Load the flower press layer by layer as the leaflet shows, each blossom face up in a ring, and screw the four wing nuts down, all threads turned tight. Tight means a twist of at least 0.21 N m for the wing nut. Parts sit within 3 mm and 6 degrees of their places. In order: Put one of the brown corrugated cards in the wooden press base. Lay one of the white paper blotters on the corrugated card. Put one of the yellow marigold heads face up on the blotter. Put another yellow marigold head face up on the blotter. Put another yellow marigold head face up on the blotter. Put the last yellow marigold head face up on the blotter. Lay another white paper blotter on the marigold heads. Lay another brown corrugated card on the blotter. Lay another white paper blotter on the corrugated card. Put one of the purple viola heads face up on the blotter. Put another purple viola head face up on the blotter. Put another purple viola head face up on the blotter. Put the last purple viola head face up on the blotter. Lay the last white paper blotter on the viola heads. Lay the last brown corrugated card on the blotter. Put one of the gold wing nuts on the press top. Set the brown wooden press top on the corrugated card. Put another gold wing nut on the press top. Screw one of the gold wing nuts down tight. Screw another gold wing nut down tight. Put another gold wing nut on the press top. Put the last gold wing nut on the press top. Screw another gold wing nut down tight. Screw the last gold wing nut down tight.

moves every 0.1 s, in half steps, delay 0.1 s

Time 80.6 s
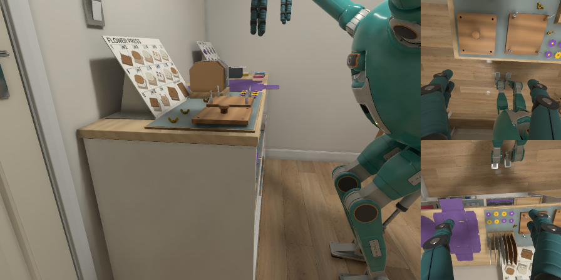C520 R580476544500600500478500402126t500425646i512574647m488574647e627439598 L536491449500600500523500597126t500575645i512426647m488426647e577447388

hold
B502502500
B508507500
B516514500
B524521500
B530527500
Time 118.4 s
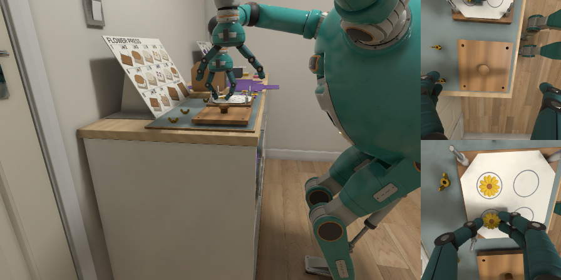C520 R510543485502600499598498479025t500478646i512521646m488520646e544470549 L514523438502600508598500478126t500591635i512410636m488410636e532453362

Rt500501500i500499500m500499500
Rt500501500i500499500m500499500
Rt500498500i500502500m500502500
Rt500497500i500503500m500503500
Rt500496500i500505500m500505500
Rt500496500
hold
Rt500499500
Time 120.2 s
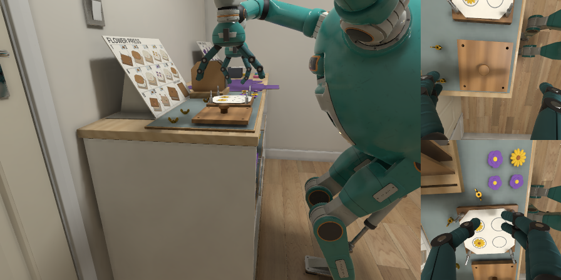C520 R529533513500600500597500478036t500473646i512526647m488526646e566462576 L514523438502600509598500478126t500591635i512410636m488410636e532454362

R534516608e587514571
R528520611e590514562
R523520614
R523522611
R521522602
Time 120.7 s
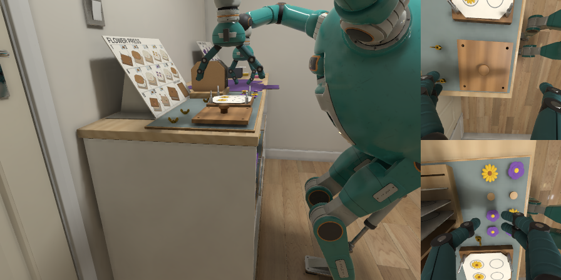C520 R537538543500600500598500478036t500473646i512526647m488526646e591467593 L514523438502600509598500478126t500591635i512410636m488410636e532453362

R520522586
R515518562
R509514537
R506508517
R503504506
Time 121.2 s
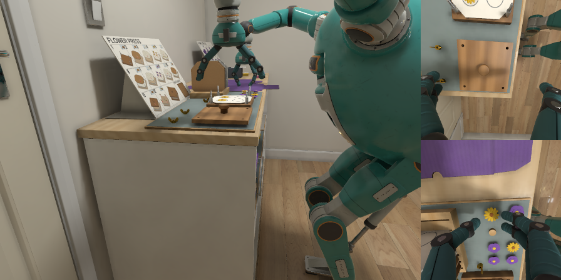C520 R540542558500600500598500478036t500473646i512526647m488526646e602469596 L514523438502600509598500478126t500591635i512410636m488410636e532453362

hold
hold
hold
hold
R497508500500500497500
R497518500499500496500
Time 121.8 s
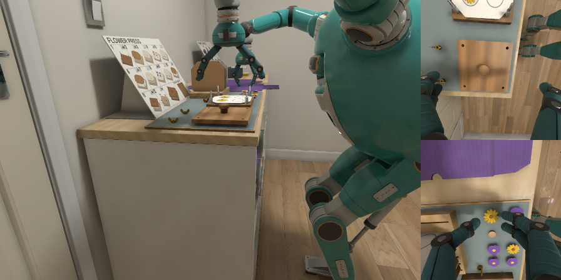C520 R540543558500600500598500478036t500473646i512526647m488526646e602469596 L514523438502600508598500478126t500591635i512410636m488410636e532453362

R497524500499500496500
R499524499
R499520499
R500516500
hold
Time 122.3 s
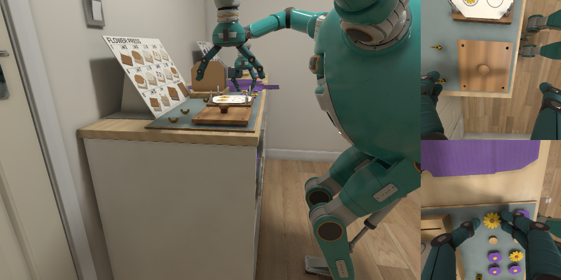C520 R540549558502600500597498478035t500473646i512526647m488526646e599471596 L514523438502600508598500478126t500591635i512410636m488410636e532453362

hold
R500500500t500504500i500496500m500496500
Rt500505500i500495500m500495500
R500498500t500505500i500495500
Rt500505500i500495500m500495500
Rt500503499i500498500m500498500
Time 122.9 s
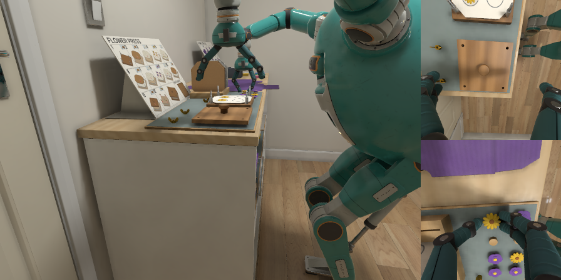C520 R540549558502600500597498478026t500478646i512521647m488521646e599471596 L514523438502600508598500478126t500591635i512410636m488410636e532453362

hold
hold
hold
R500492497
R498484490
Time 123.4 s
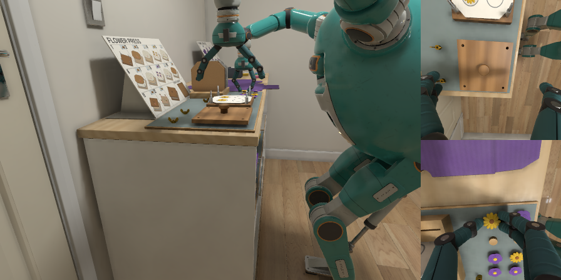C520 R540549558502600500597498478025t500479645i512520647m488521647e599470596 L514523438502600508598500478126t500591635i512410636m488410636e532453362

R492476468e479486490
R488470444
R482468418
R479470401
R479472396
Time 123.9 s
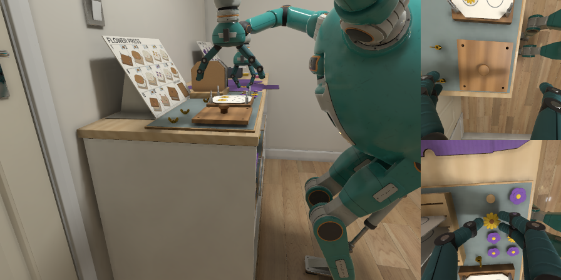C520 R537541543502600500598498478025t500479645i512520647m488521647e587467591 L514523438502600508598500478126t500591635i512410636m488410636e532453362

R479472393e416480449
R479472393e417478442
R477474394e421482437
R479482393e424486432
R480488391e425490422
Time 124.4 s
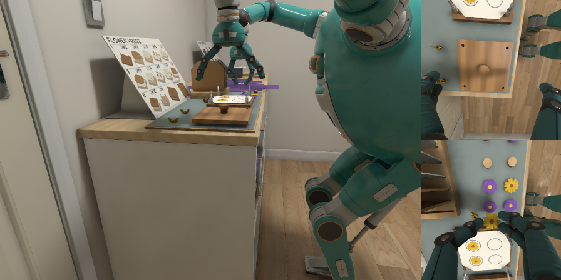C520 R531534514502600500598498478025t500479645i512520647m488521647e565463575 L514523438502600508598500478126t500591635i512410636m488410636e532454362

R480492391e431494419
R480500394e437500416
R485516410e448506424
R489530428499498501500e460514438
R492540453e471518455
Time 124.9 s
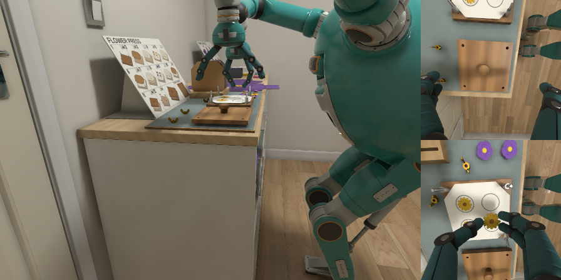C520 R526535487503600500598497478025t500479645i512520647m488521647e549463554 L514523438502600508598500478126t500591635i512410636m488410636e532454362

R495542476
R497532492
R499518499
R500508500
hold
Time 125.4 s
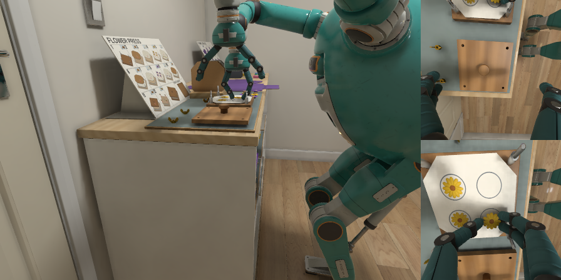C520 R525543482502600499598497479025t500479645i512520647m488521647e546467551 L514523438502600508598500478126t500591635i512410636m488410636e532454362

hold
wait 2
Rt500501500
Rt500499500i500499500m500499500
Rt500498500i500502500m500502500
Rt500497500i500503500m500503500
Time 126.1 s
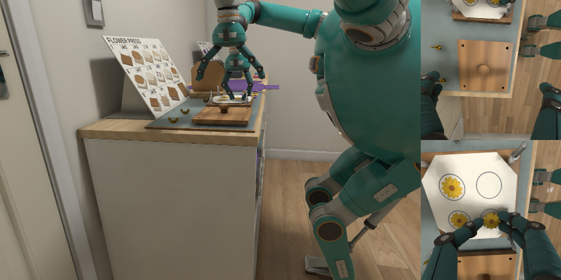C520 R525543482502600499598498479026t500477645i512521647m488521647e546467551 L514523438502600509598500478126t500591635i512410636m488410636e532454362

Rt500496500i500505500m500505500
hold
Ri500503500
hold
R500492503
R503478506
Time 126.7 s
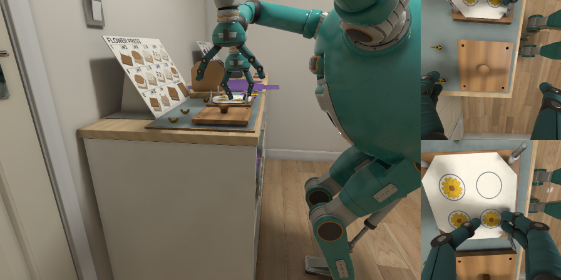C520 R525543482502600499598498479035t500473645i512526647m488526647e546467551 L514523438502600508598500478126t500591635i512410636m488410636e532454362

R506464520500504500500
R509454539500508500500
R512458568501512501500
R517474595501518501500e556480574
R524490607501524501500e571486588
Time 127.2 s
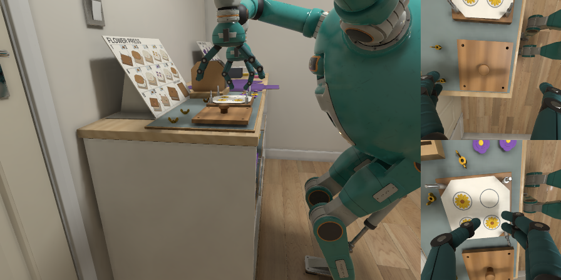C520 R527533493501600500596499472035t500473645i512526647m488526647e556461564 L514523438502600509598500478126t500591635i512410636m488410636e532454362

R536504610501530501500e579496588
R548518603501534501500
R561528592500536500500
R562532583500534500500
R555532570501528499500
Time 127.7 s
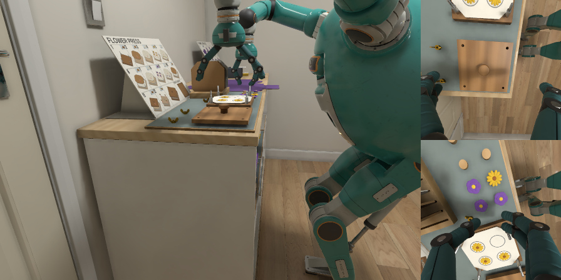C520 R540537521500600500583500444035t500473645i512526647m488526647e579463586 L514523438502600509598500478126t500591635i512410636m488410636e532454362

R540528550501518499500
R523518531501510499500
R510510515
R503504506
hold
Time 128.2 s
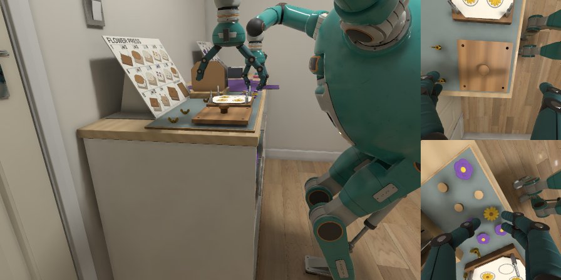C520 R547542531500600500575500434035t500473645i512526647m488526647e588466591 L514523438502600509598500478126t500591635i512410636m488410636e532454362

hold
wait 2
R500510503499500499500
R501518504497498497500
R501524504e500504503
R500524503499500499500e496500499
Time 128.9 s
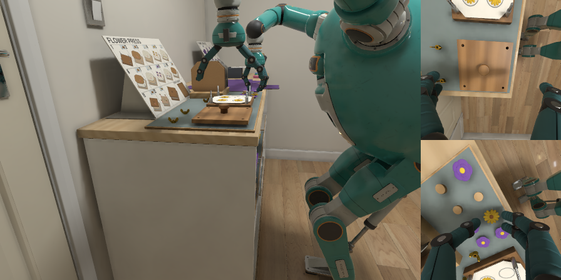C520 R548545532502600499576498435035t500473645i512526647m488526647e588467591 L514523438502600508598500478126t500591635i512410636m488410636e532454362

R499520501e496506501
R499514501e497506500
R500508500
R501502499
hold
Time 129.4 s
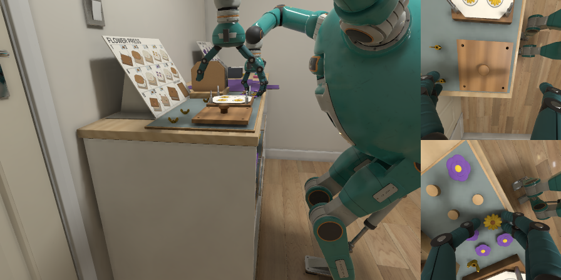C520 R548549532502600499576498435035t500473645i512526647m488526647e587468591 L514523438502600508598500478126t500591635i512410636m488410636e532454362

hold
hold
R500502500
R500504500
R500500500
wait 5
Rt500503500i500496500m500496500
R500498500497498500500t500505500i500494500m500494500
R499490499497496500500
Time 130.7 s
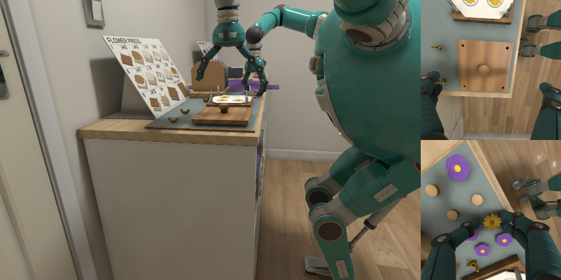C520 R548549532502600499576497435032t500475645i512524647m488524647e587468591 L514523438502600508598500478126t500591635i512410636m488410636e532454362

R493480493500494500500t500505500i500495500m500495500
R478468476500482500500t500501499i500498499m500498499
R463458455500468500500t500501499m500498499
R448452436500458500500t500503500i500498500m500496499
R439452422500452500500t500503500e419476440
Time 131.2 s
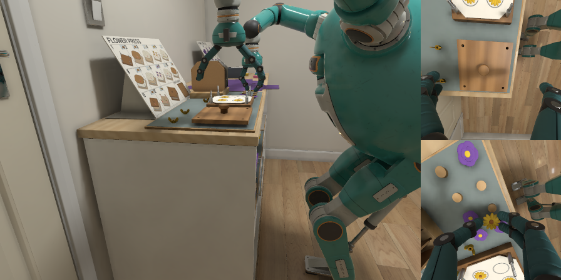C520 R542541525502600498586497450025t500478645i512519646m488521647e577465586 L514523438502600508598500478126t500591635i512410636m488410636e532454362

R442462413500456500500e417478430
R452474409500466500500
R469496414500480500500t500502500i500499500m500498500
R482520427t500501500i500501500m500501500
R492520459i500501500m500501500
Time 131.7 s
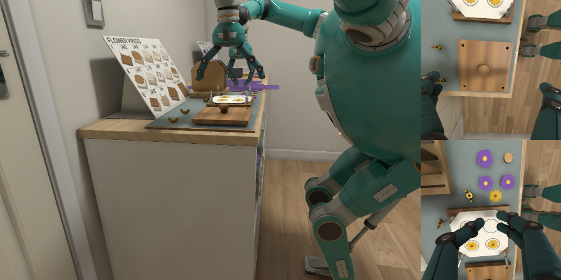C520 R529535502503600499598496479019t500481645i512517647m488517646e557463567 L514523438502600508598500478126t500591635i512410636m488410636e532454362

R497508489499500501500
hold
R500500500500500500500t500498500i500502500m500502500
R501494504500502500500t500492500i500508500m500508500
R503486514500506500500
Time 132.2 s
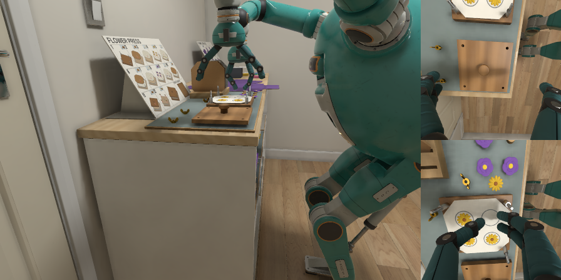C520 R529537499503600499598497479022t500480645i512519647m488519646e556463566 L514523438502600508598500478126t500591635i512410636m488410636e532454362

R512482534501516501500
R521486553501528504500
R533502563501540504500
R549522564501548501500
R555534556501546501500e554504547
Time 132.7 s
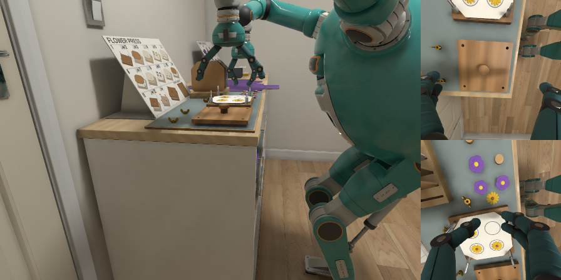C520 R534535511500600500589500455035t500473645i512526647m488525646e568463578 L514523438502600509598500478126t500591635i512410636m488410636e532454362

R553538543501536501500
R540528528500522500500
R523518517
R509510508
R503504503
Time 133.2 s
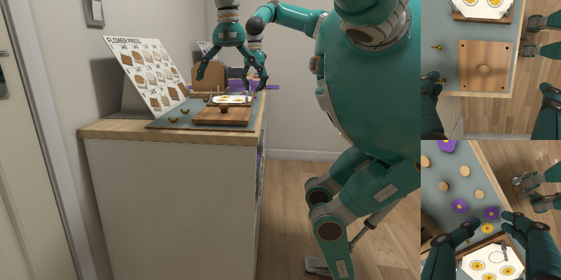C520 R545542520500600500576500435035t500473645i512526647m488526646e576464585 L514523438502600509598500478126t500591635i512410636m488410636e532454362

hold
hold
R500500500500502500500
hold
hold
R499508501499498499500
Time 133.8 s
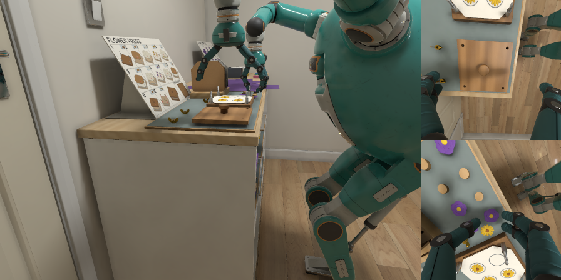C520 R545543520500600500576500435035t500473645i512526647m488526646e576464585 L514523438502600508598500478126t500591635i512410636m488410636e532454362

R499518501497498497500
R499524501
R499526501500500497500
R499520501
R500516500
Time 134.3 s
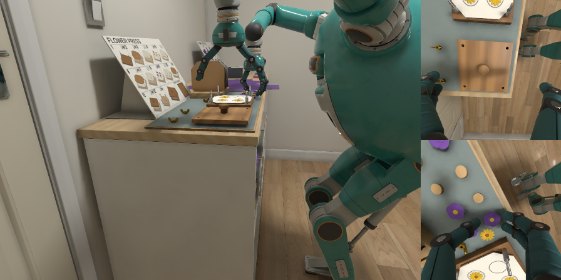C520 R545548520502600499577498436035t500473645i512526647m488526646e575468585 L514523438502600508598500478126t500591635i512410636m488410636e532454362

R500508500
hold
hold
Rt500504501i500495500m500496501
hold
Rt500505500i500495500m500495500
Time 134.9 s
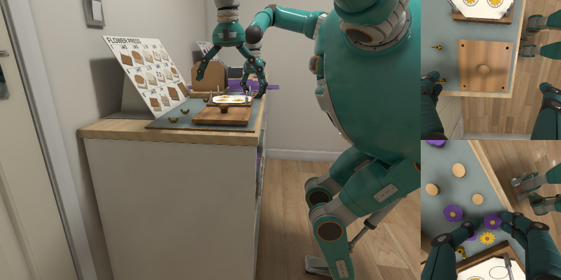C520 R545549520502600499576498436031t500474646i512523647m488523647e575468585 L514523438502600508598500478126t500591635i512410636m488410636e532454362

Rt500506500i500495500m500495500
Rt500504499i500498499m500497499
Rt500503499
Rt500504498i500498499m500497499
Rt500504499i500498500
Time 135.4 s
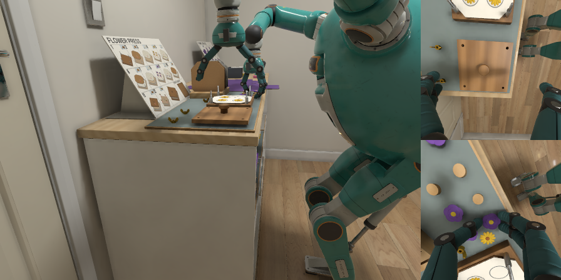C520 R545549520502600499576498436026t500477646i512520646m488521647e575468585 L514523438502600508598500478126t500591635i512410636m488410636e532454362

R500500500
hold
hold
hold
R500496500
R500486500
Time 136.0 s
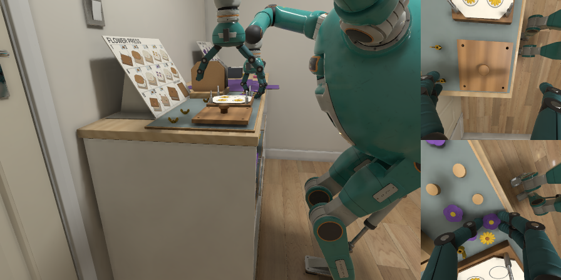C520 R545549520502600499576498436025t500478646i512520647m488521647e575468585 L514523438502600508598500478126t500591635i512410636m488410636e532454362

R502478507
R505478521
R509484537
R511494549
R511506547e546498522
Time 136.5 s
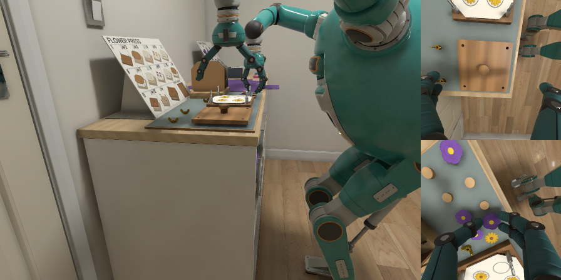C520 R546544528502600499576498436025t500478646i512520647m488521647e584467590 L514523438502600509598500478126t500591635i512410636m488410636e532454362

R509518531
R504522515
R502520507
R500512503
hold
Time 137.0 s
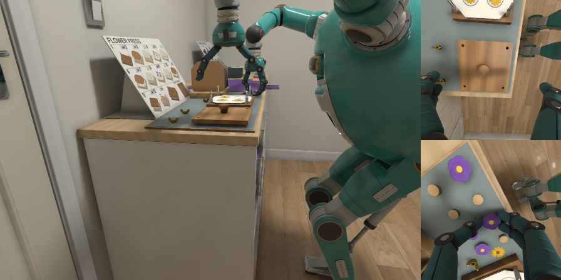C520 R548549532502600499577498436025t500478646i512520647m488521647e587468591 L514523438502600509598500478126t500591635i512410636m488410636e532454362

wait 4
Rt500502500i500499500m500498500
Rt500501500i500499500m500499500
Rt500498500i500502500m500501500
Rt500497500i500503500m500503500
Rt500496500i500504500m500504500
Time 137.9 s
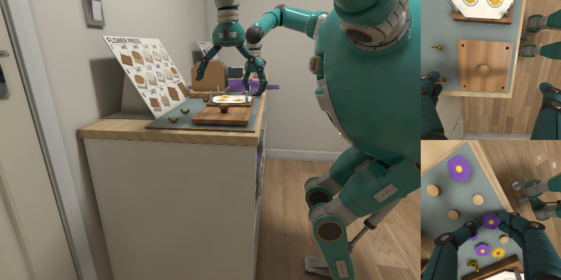C520 R548549532502600499576498436028t500476646i512521647m488522647e587468591 L514523438502600508598500478126t500591635i512410636m488410636e532454362

Ri500505500m500504500
hold
hold
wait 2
R500498500
R500490500
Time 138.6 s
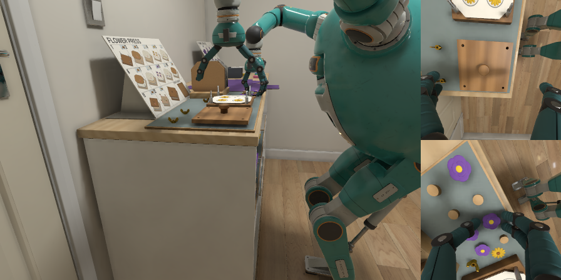C520 R548549532502600499576498436036t500473646i512526647m488526647e587468591 L514523438502600508598500478126t500591635i512410636m488410636e532454362

R497480494499496501500
R490472485500488503500
R481472468501476501500
R471478452501462501500
R464488443501456501500
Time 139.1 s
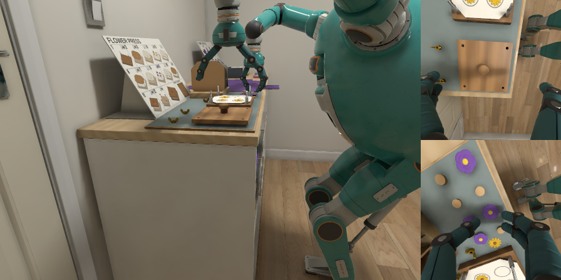C520 R545543527501600499584499446036t500473646i512526647m488526647e581465588 L514523438502600508598500478126t500591635i512410636m488410636e532454362

R462496441501454501500e433494457
R470500451501462501500e446496461
R481502465500474500500e466498475
R490502482499484501500
R496498493
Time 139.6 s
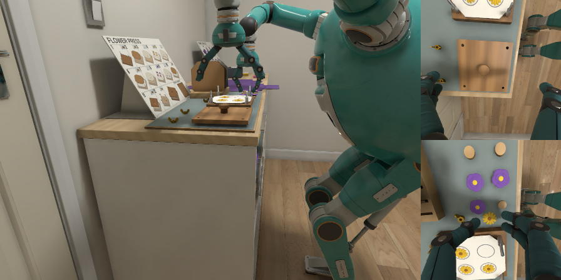C520 R537542515500600500597500478036t500473646i512526647m488526647e568465579 L514523438502600508598500478126t500591635i512410636m488410636e532454362

R499500499
hold
hold
Rt500498500i500502500m500503500
Rt500486503i500514503m500514503
Rt500469503i500531503m500529503
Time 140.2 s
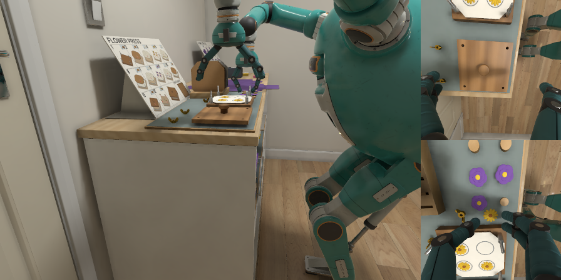C520 R537542514500600500598500479044t500469647i512530648m488530648e568465579 L514523438502600508598500478126t500591635i512410636m488410636e532454362

Rt500463501i500536501m500540500
Rt500469497i500533497m500530497
Ri500520496m500520496
Rt500489496i500510497
Rt500494498
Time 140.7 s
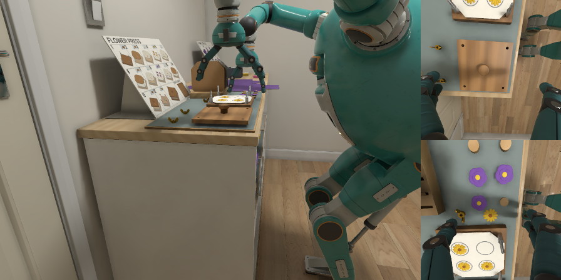C520 R537542514500600500598500479126t500427646i512572647m488572647e568465579 L514523438502600508598500478126t500591635i512410636m488410636e532454362

Rt500497499
Rt500501500i500499500
Rt500513500i500491500m500492500
Rt500513500i500488500m500489500
Rt500511500i500489500m500490500
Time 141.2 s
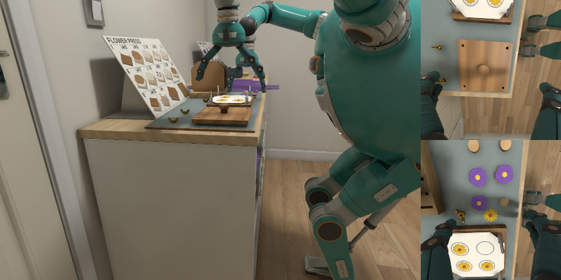C520 R537542514500600500598500479113t500435646i512565647m488566647e568465579 L514523438502600508598500478126t500591635i512410636m488410636e532454362

Rt500507499i500489499m500490499
Rt500506500i500489500m500490500
Rt500505500i500489500m500490500
Rt500506500i500488498m500489500
Rt500507500i500488494m500489498
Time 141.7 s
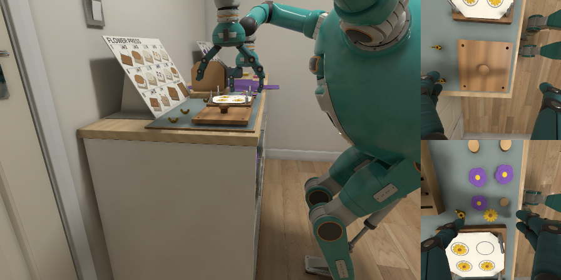C520 R537542514500600500598500479087t500445646i512548646m488550647e568465579 L514523438502600508598500478126t500591635i512410636m488410636e532454362

Rt500508500i500487489m500489494
Rt500508499i500487486m500488487
Rt500508496i500490490m500488486
Rt500509492i500497495m500490490
Rt500509489i500498499m500497496
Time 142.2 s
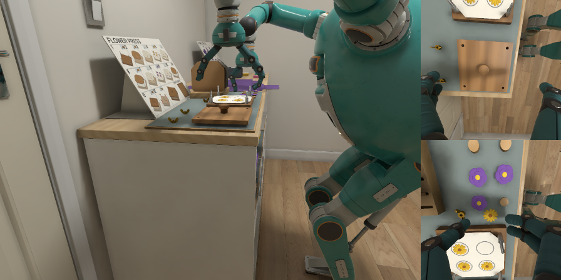C520 R537542514500600500598500479054t500458642i512529631m488530632e568465579 L514523438502600508598500478126t500591635i512410636m488410636e532454362

Rt500512488m500498499
Rt500510494i500498499m500497499
Rt500506502i500493497m500492497
Rt500496502i500499500m500499500
Rt500498497i500501501
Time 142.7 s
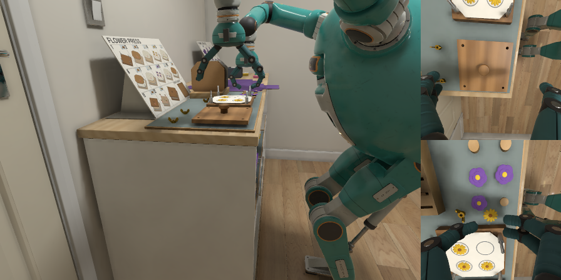C520 R537542514500600500598500479038t500470634i512525629m488525629e568465579 L514523438502600508598500478126t500591635i512410636m488410636e532454362

Rt500500495
Rt500503497
Ri500497499m500497499
Ri500501500m500501500
R500502500i500501500
R500504500
hold
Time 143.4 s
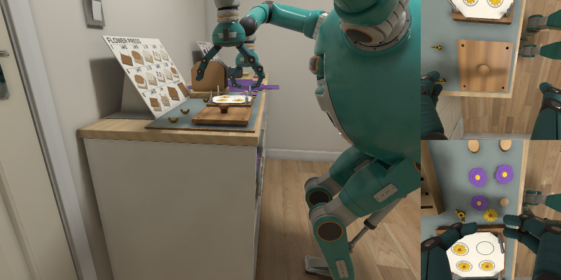C520 R537542514500600500598500479039t500471629i512527630m488527630e568465579 L514523438502600509598500478126t500591635i512410636m488410636e532454362

R500502500
hold
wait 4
R500506497t500501500
R500514497t500503499i500498499m500498499
R499518499t500502500i500498500m500498500
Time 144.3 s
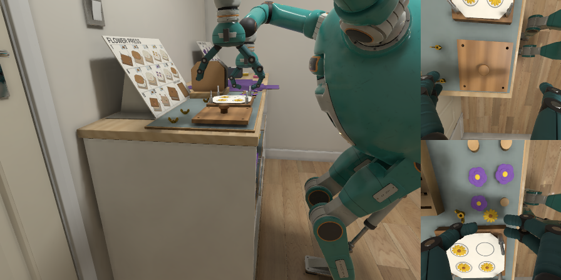C520 R537544514499600500598500479039t500471629i512528630m488528631e567466579 L514523438502600508598500478126t500591635i512410636m488410636e532454362

R497518497t500503499m500498499
R499516499t500505498i500496499m500496499
R500512500t500501500i500499500m500499500
R500508500t500498501i500501501m500501501
Ri500502501
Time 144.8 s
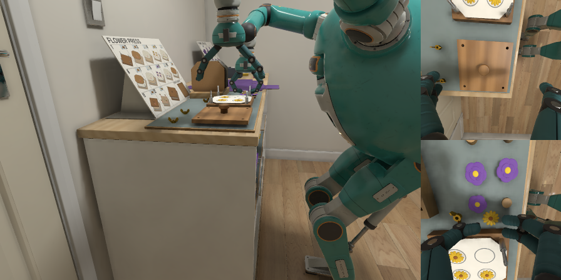C520 R536548514500600500598500479032t500475628i512524630m488525630e566468579 L514523438502600508598500478126t500591635i512410636m488410636e532454362

hold
hold
R500502500
R500504500
R500508500
R500510500
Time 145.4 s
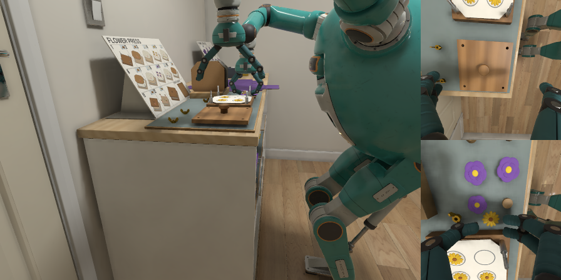C520 R536549514500600500598500479036t500473629i512526631m488526631e566469579 L514523438502600508598500478126t500591635i512410636m488410636e532454362

R500510500
R500508500
R500508500
R500510500
R500510500
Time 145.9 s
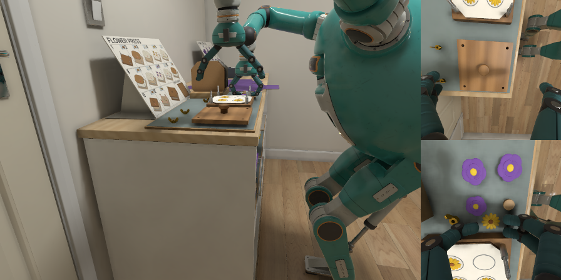C520 R536551514500600500598500479036t500473629i512526631m488526631e565470578 L514523438502600508598500478126t500591635i512410636m488410636e532454362

R500510500
hold
R500502500
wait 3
R500502500
hold
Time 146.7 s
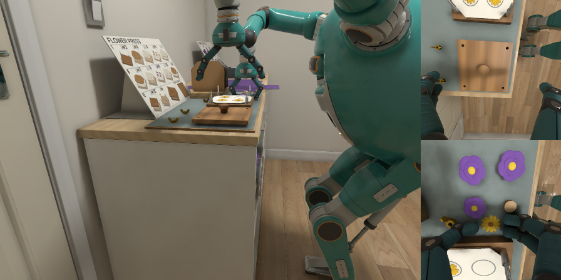C520 R536553514500600500598500479036t500473629i512526631m488526631e565471578 L514523438502600508598500478126t500591635i512410636m488410636e532454362

R500502500
R500504500
hold
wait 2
Rt500506500i500495500m500495500
hold
